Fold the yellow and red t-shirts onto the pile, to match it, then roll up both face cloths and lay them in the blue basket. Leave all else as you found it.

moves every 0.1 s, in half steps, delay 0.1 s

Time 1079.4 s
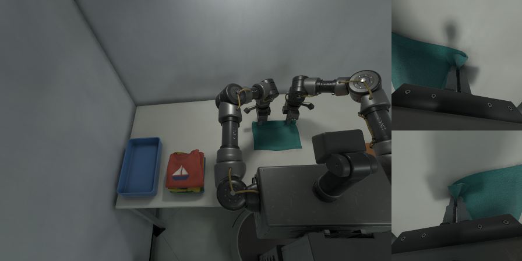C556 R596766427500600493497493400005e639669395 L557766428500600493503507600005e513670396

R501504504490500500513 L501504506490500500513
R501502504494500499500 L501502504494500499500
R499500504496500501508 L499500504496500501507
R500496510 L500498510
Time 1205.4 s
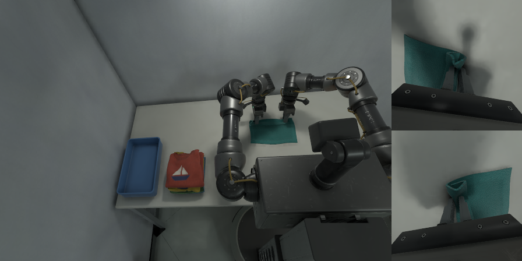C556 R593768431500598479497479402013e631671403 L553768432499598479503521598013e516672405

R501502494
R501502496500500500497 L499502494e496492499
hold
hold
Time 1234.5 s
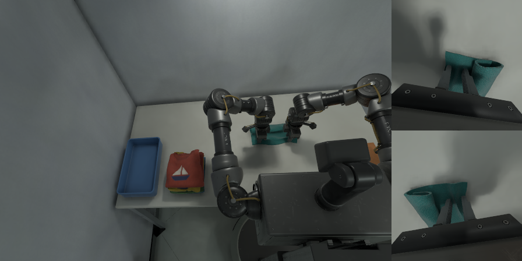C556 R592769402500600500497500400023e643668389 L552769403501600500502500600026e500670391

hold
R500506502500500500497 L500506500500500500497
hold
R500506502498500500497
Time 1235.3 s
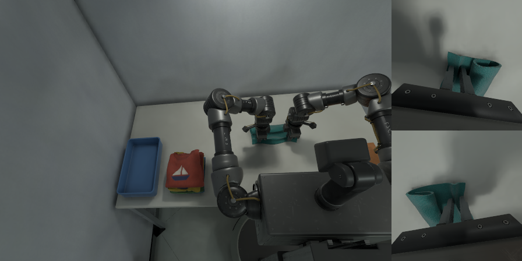C556 R592769402500600500497500400015e643668389 L552769403500600500502500600015e500669391

hold
hold
hold
hold
hold
hold
R500508500
hold
R500506500
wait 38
R500506500500500500495 L500506502498500500495
hold
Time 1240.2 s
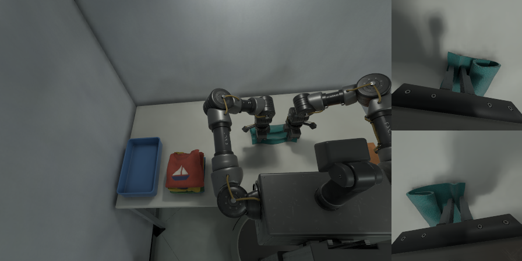C556 R592769402500600500497500400015e643668389 L552769403501600500502500600015e500669391

hold
hold
R500506502498500500497 L498506500500502502497
hold
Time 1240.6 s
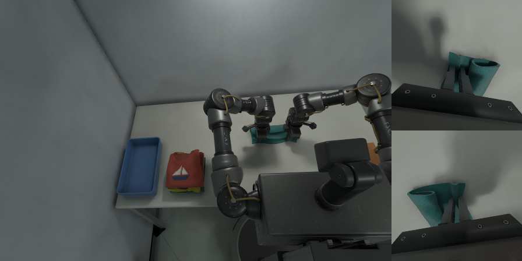C556 R592769402500600500497500400010e643668389 L552769403501600500502500600011e500670391

hold
L500508500500500500500
L500508500500500500495
L498506500
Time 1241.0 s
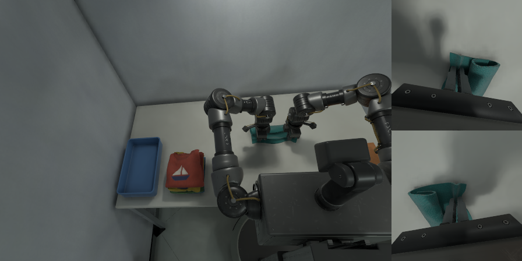C556 R592769402500600500497500400006e643668389 L552769403500600500503500600006e500669391

L498506502
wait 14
L498508502
hold
hold
R500508500 L498506502
hold
R500506502
hold
hold
hold
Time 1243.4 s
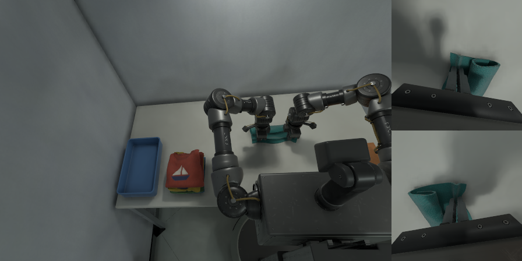C556 R592769402500600500497500400006e643668389 L552769403500600500503500600004e500670391

hold
hold
L500508500
hold
L500506500
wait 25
R502490502 L498492502
R502474502 L498476502
R502460502 L498460502
R502450500502500498500 L498450498
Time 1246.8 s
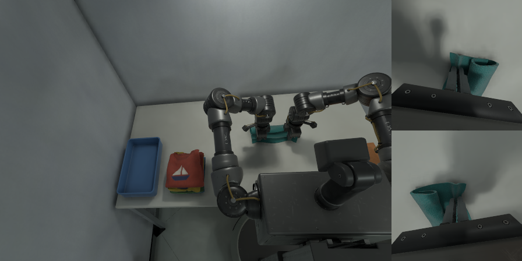C556 R592767402500600500497500400006e644667389 L552767404500600500503500600004e500668390

R502442498 L500444498
R500440498 L500440500
R500436500 L500436500
R500432500e506448482 L500430500
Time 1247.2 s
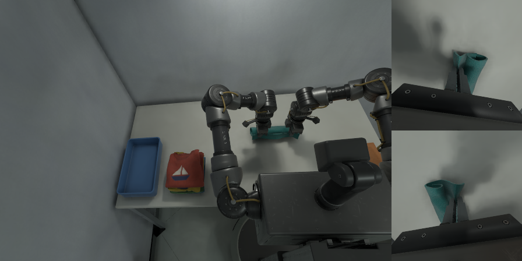C556 R592756402501600500497500400006e645659387 L552756403500600500503500600004e498661389

R500430500e506448480 L500430498e494448483
R500430498e506450480 L500430498e496448480
R501434494498500500500e506456482 L499436494498500500500e496452482
R500438490 L500438490
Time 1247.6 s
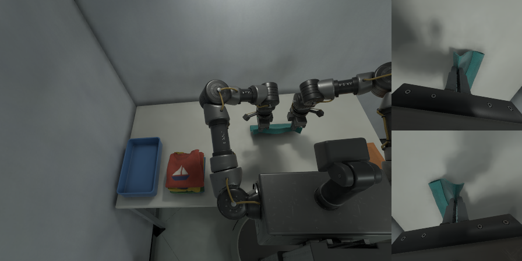C556 R592743402501600500497500400006e646650383 L552743403500600500503500600004e497651385

R500440482498500500500 L500440482496500501500
R499442476498500498500 L499440476e495452475
R499442467496500499500 L497442468e495442468
R499444465 L498444464498500500500e493446469
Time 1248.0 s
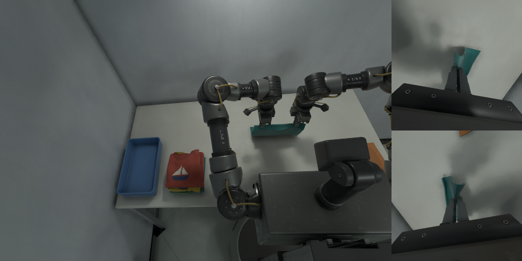C556 R592730399500600499497499400006e648642380 L552730400500600498503502600004e496643381

R498446464498500500500 L498446462496500501500e490458473
R498450464496500501500e506454470 L498450464e489466478
R498450464494500501500e503446465 L498450464494500499500e489468478
R500448461494500499500 L498450462492500500500
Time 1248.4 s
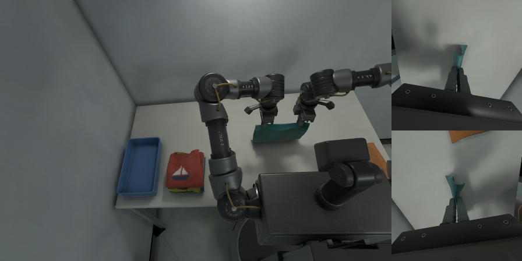C556 R592720392500600497497497400006e649634375 L552720393500600497503503600004e494633376

R499450457494500499500 L499450457492500500500
R499452455492500500500 L499452455492500502500
R499460457492500500500 L499460457492500502500
R499470457492500500500 L497470458492500502500
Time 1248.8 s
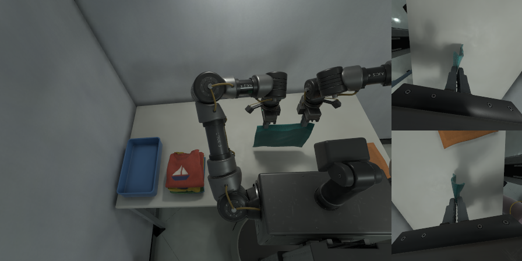C556 R592710384500600493497493400006e650626369 L552710385500600493503507600004e492627371

R500482459492500500500 L498482460492500500500
R498490460492500502500 L498490460492500500500
R498494462494500501500 L498494462492500500500
R500496463494500499500 L500496463492500502500
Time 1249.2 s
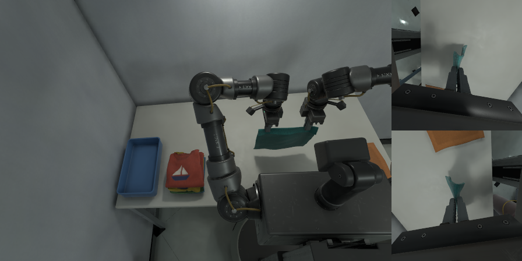C556 R592705376500599488497488401005e652624367 L551705377500599488503512599004e490625369

R500496461492500500500e505496495 L500496461492500502500
R498498464492500500500 L498498464492500500500
R499498478 L497498478
hold
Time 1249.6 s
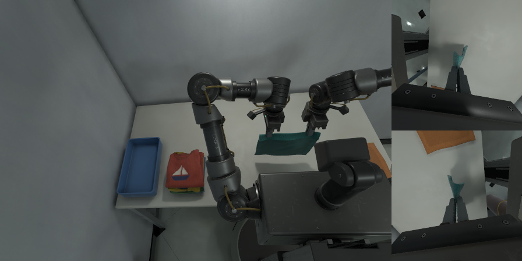C556 R592704368500599484497484401005e654624366 L551704370500599484503516599004e489626369

hold
hold
hold
L500500498
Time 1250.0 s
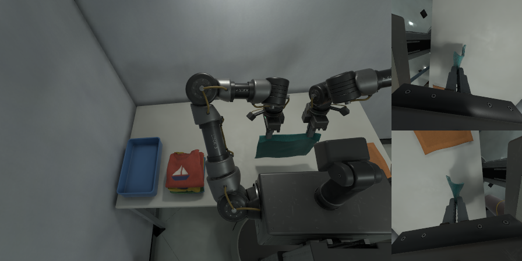C556 R591704367500599483497483402005e654624366 L551704369500598482503518598004e488626369

hold
hold
hold
hold
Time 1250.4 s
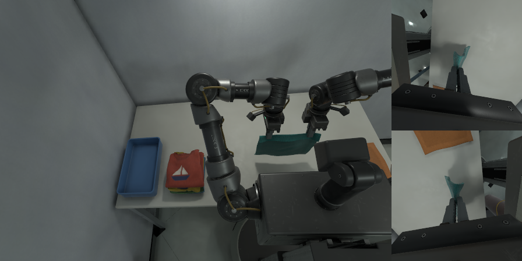C556 R591704367500599483497483402005e654624366 L551705368500598483503517598004e488626369

hold
hold
hold
hold
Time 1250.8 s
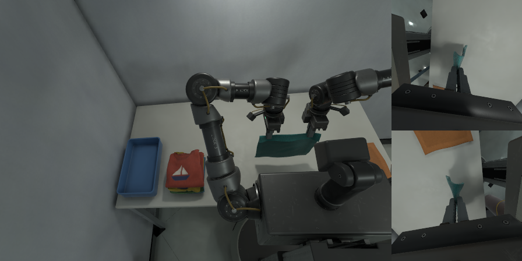C556 R591704367500599483497483402005e654624366 L551705368500598483503517598004e488626369

hold
hold
hold
hold
